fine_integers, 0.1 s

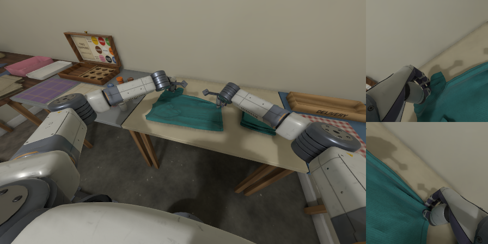R 733 -31 20, 11 1 -99, 99 6 11, 0, tips 16 45 122, 20 59 125, 4 58 124, -12 53 121, -28 56 109. L 724 248 84, 31 3 -95, -94 -11 -31, 0, tips 15 -45 121, 21 -59 125, 3 -56 125, -12 -53 122, -28 -54 110. Base. Camera 126 21 513, 64 18 -75, 27 -96 0
73258,-3061,1989,20979,22282,1248,0,1574,4459,12174,2027,5899,12526,397,5758,12407,-1242,5321,12130,-2801,5553,10922,72447,24838,8429,-21560,19278,-3086,0,1549,-4539,12100,2143,-5896,12535,350,-5643,12450,-1241,-5270,12183,-2754,-5406,10956,0,0,0

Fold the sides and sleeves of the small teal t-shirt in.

73152,-2996,2409,20714,22115,1688,0,1874,6911,10871,1977,4136,11810,394,5107,12100,-1242,5302,12129,-2795,5503,10921,71801,24801,8673,-21330,19060,-3375,0,1906,-6780,10906,1989,-3975,11724,399,-4883,12127,-1241,-5258,12182,-2748,-5402,10957,0,0,0
